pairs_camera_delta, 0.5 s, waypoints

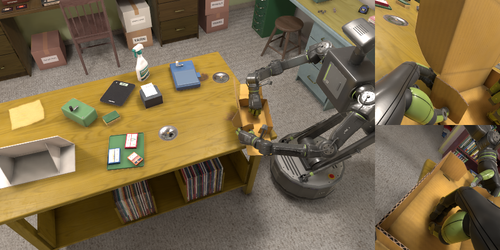R 422 -71 1814, 1 65 76, 12 75 -65, 5, tips 17 38 123, 23 56 125, 7 59 125, -9 41 65, -21 40 58. L 340 28 1710, 18 -32 93, 98 13 -15, 36, tips 14 -20 125, 24 -73 126, 6 -69 125, -10 -40 66, -22 -39 59. Base. Camera 2125, -3 -65 -76

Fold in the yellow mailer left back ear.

R: position x=+2 y=+7 z=+11 rotation rx=+0.3 ry=+0.1 rz=-0.2 grip=+4 thumb thumb_x=-2 thumb_y=-3 thumb_z=+1 index index_x=+0 index_y=+2 index_z=+1 middle middle_x=+0 middle_y=+0 middle_z=+0 ring ring_x=+0 ring_y=+0 ring_z=+0 little little_x=+0 little_y=+0 little_z=-1 | L: position x=+7 y=-6 z=+6 rotation rx=-0.1 ry=-3.6 rz=-4.1 grip=-36 thumb thumb_x=+4 thumb_y=-29 thumb_z=-7 index index_x=-2 index_y=+21 index_z=-5 middle middle_x=-1 middle_y=+15 middle_z=-6 ring ring_x=+0 ring_y=+0 ring_z=-5 little little_x=+1 little_y=+0 little_z=-3 | base forward=+0 left=+0 turn_left=+0.0
